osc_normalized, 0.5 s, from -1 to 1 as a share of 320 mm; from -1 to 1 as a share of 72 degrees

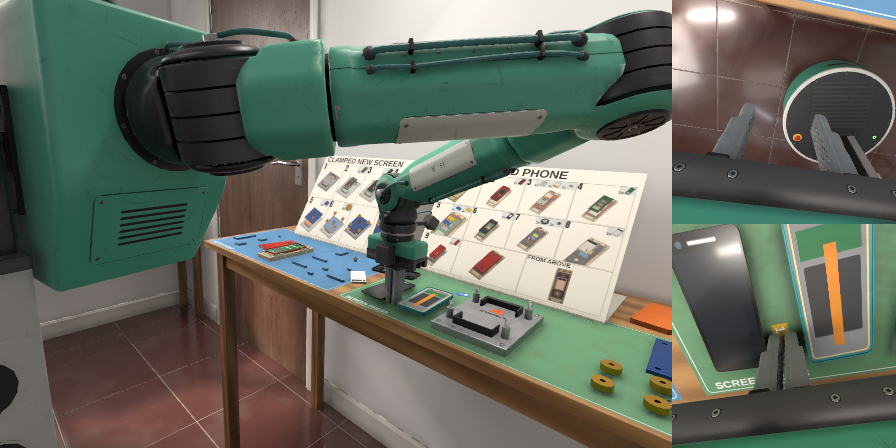R 444 -277 13, 0 0 -100, -18 -98 0, 4. L 383 281 87, -1 0 -100, -18 -98 0, 56. Base. Camera -192 -579 305, 80 56 -21, 58 -82 3

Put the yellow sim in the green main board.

[-0.116, 0.022, 0.000, 0.000, 0.000, 0.000, 0.88, 0.000, 0.000, 0.000, 0.000, 0.000, 0.000, -0.02, 0.000, 0.000, 0.000]
